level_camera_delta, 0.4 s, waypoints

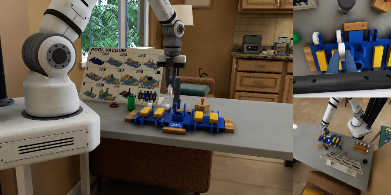R 104 210 1073, -1 100 0, 97 1 -25, 13. Base. Camera 1169, 1 24 97, 100 -2 0

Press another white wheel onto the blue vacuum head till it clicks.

R591525490500500499487 B500500500
